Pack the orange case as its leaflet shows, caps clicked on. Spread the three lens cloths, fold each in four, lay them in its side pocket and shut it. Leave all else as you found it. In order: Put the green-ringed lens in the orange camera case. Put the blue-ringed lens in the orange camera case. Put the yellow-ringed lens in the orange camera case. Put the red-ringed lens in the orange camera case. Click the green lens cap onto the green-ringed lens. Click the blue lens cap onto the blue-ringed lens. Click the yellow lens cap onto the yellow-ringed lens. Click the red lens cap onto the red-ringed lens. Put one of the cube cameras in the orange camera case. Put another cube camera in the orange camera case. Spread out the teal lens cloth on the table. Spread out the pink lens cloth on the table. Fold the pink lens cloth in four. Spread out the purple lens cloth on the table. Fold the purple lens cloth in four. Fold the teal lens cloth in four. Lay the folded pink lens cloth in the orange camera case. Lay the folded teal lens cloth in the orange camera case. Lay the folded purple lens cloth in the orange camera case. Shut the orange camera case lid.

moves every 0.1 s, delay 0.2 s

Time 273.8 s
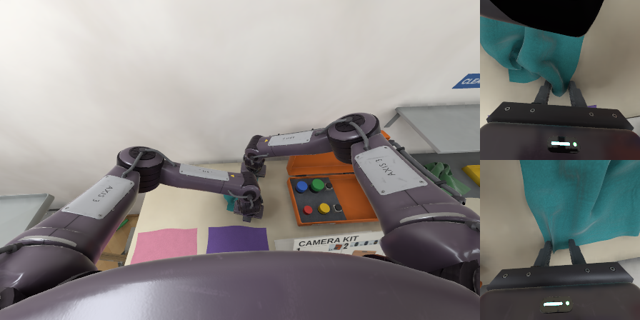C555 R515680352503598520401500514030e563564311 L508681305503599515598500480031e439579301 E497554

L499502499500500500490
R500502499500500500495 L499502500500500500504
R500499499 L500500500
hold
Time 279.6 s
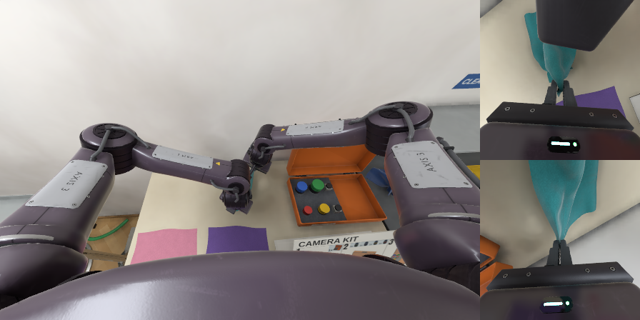C555 R516659353498594534411482543002e578555308 L493659311498596526586515451011e428563304 E497554

R500484501502509504500 L486484509502509503500
R501484501501509504500e503494499 L487484510502509503500
R501484501501509504500e502493500 L487484511502510503500e487482498
R500484501502510504500 L487484512502510503500e488482497
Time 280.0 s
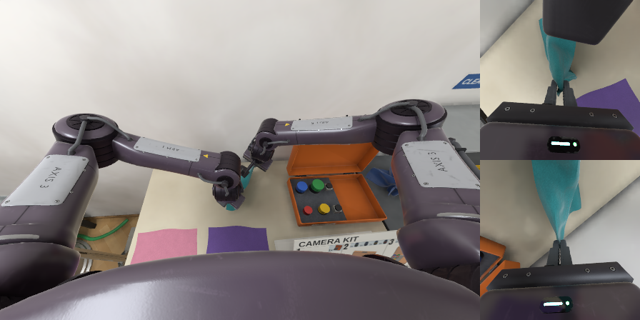C555 R516651354497593536419476554002e581552308 L487651315498595530577521439011e422557304 E497554

R500485501502509504500 L488484513503509503500
R501485501501509503500 L488485513503509504500
R501485502502509504500 L489485513502509504490
R500485502502509504500 L489486514502509504500
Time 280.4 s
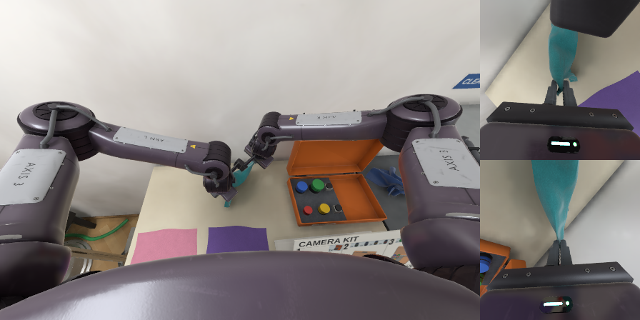C555 R516645355497592539430471565002e583550307 L482645321498594534566527429011e416550303 E497554

R500485502501509504500 L490486515502509504500
R500486503501509504500 L490485516503509503500
R501486502502509504500 L491486516503509503500
R500486502502509504500 L491486516502509504500
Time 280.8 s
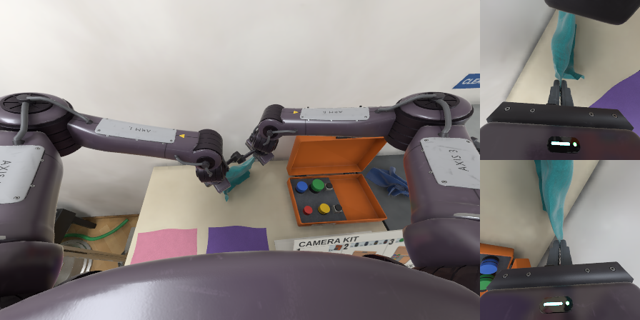C555 R516638356497591541441465573002e585549306 L477639328498593537553533422002e411545300 E497554

R501487502501509504500 L492486516502509504500
R501487503501509505500 L492487518503509504500
R501487504502509505500 L493488518503509505500
R501487504502509504500 L494487518502509505500e499489498
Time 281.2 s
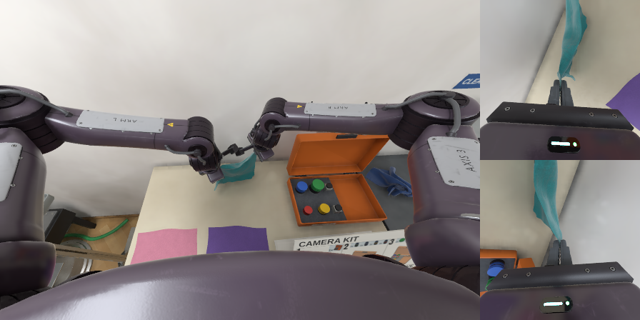C555 R517633358497590544455460580002e587548305 L474633336498591541540538417002e408541298 E497554

R500488503501509504500 L494488519502509504500e499489498
R500489503501509505500 L494488519502509504500
R500489504501509505500 L495489519502509505500
R501489504501509505500 L496489520503509505500
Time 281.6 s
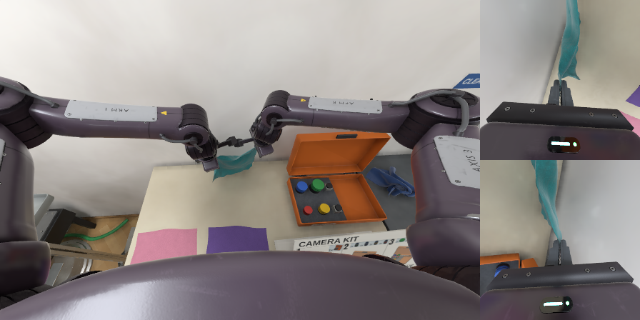C555 R517628360497589546469455584002e587547305 L471628345497590544525543413002e407536297 E497554

R501490504502509505500 L497490520503509505500
R501491503502508504500 L498491519502508504500
R501493503501507504500 L498493517502507504500
R500495503501506503500 L499494514502506503500
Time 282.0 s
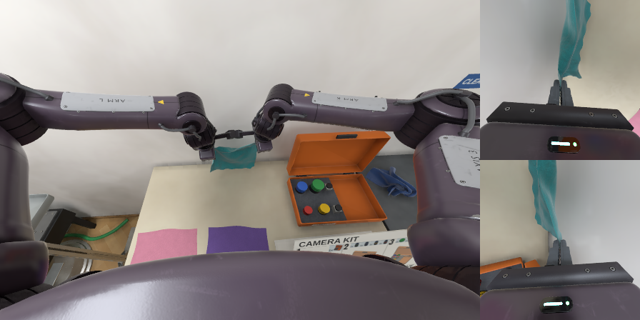C555 R517624362497587549484452586002e588547305 L469624355497588547510547412002e407534297 E497554

R500496502501505503500 L499496511502505503500
L499497507501503502500
R500498500500502501500 L500498503
R500499499 L500499500500501500500
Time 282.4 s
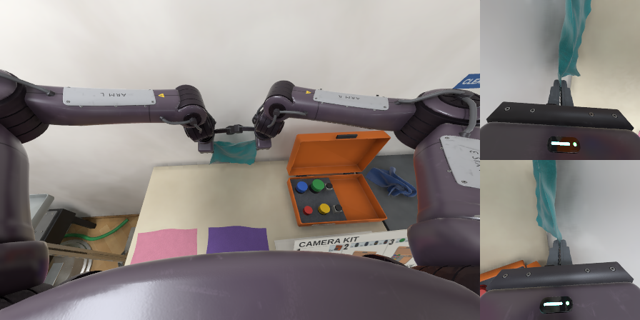C555 R518622363496587550492450586002e588547304 L469622360497587549501549413002e408534297 E497554

L500499499
hold
hold
hold
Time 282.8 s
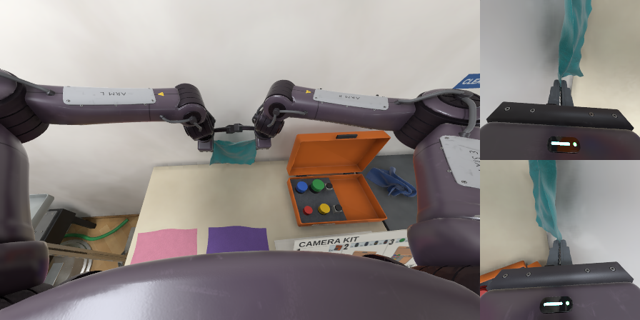C555 R518622363497587550494450587002e588547305 L469622361497587549500549413002e408534297 E497554

hold
hold
L501499498
hold
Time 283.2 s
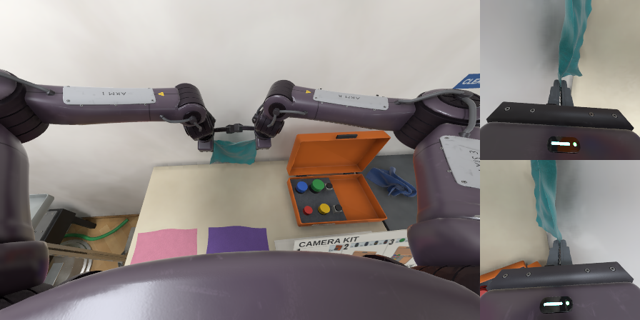C555 R518622363497587550494450587002e588547305 L469622361497587549500549413002e408534297 E497554

hold
hold
hold
hold
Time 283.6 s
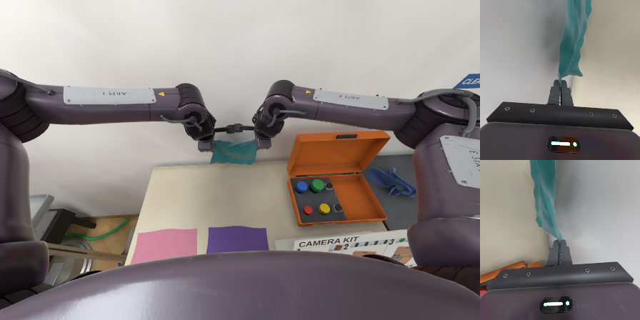C555 R518622363497587550494450587002e588547305 L469622360497587549500549413002e408534297 E497554

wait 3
R501501499 L499502499
R501504499 L499505499500499500500
R502509499 L498509498501498499500
R503513497500501500500 L498513497501497498500
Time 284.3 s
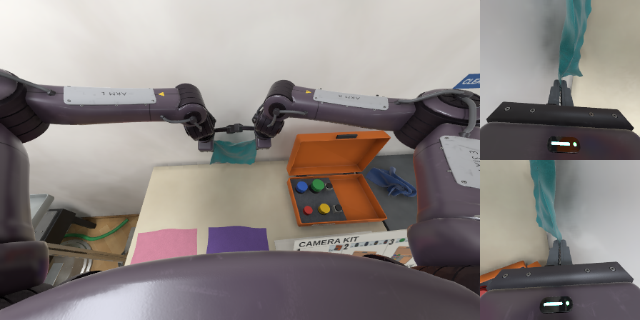C555 R518622364497587550494450587002e588547305 L469623361497587549500549413002e409534298 E497554

R502516492499501500500e500505500 L498516493499497499500e501507501
R501519487498500500500 L498519487498498499500e502506502
R502521481497500500500 L500521481497499499500
R502523477496500500500 L500523477496500500500
